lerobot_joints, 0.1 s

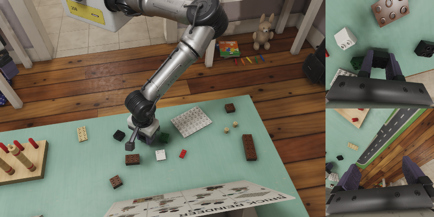R joints 104 -2 -83 66 -80 102 -111, 542 94 294, 0 0 -100, 0 -100 0, 94. L joints -37 108 10 107 97 -59 22, 410 510 39, 0 -1 -100, 0 -100 1, 30. Torso joints 183. Base. Camera 775 846 805, -51 -36 -78, -52 85 -5
{"right_j1.pos": 104.1, "right_j2.pos": -1.8, "right_j3.pos": -82.9, "right_j4.pos": 65.5, "right_j5.pos": -79.6, "right_j6.pos": 101.7, "right_j7.pos": -110.8, "right_grip.pos": 100, "left_j1.pos": -37.4, "left_j2.pos": 107.8, "left_j3.pos": 10.2, "left_j4.pos": 106.7, "left_j5.pos": 96.8, "left_j6.pos": -58.7, "left_j7.pos": 21.9, "left_grip.pos": 32, "t1.pos": 182.8, "forward.pos": 0.0, "left.pos": 0.0, "turn_left.pos": 0.0}

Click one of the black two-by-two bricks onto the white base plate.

{"right_j1.pos": 104.3, "right_j2.pos": -1.8, "right_j3.pos": -82.9, "right_j4.pos": 65.5, "right_j5.pos": -79.5, "right_j6.pos": 101.9, "right_j7.pos": -110.7, "right_grip.pos": 100, "left_j1.pos": -23.7, "left_j2.pos": 100.4, "left_j3.pos": 3.9, "left_j4.pos": 109.1, "left_j5.pos": 93.1, "left_j6.pos": -67.8, "left_j7.pos": 17.1, "left_grip.pos": 0, "t1.pos": 181.0, "forward.pos": 0.1, "left.pos": -0.1, "turn_left.pos": 0.0}
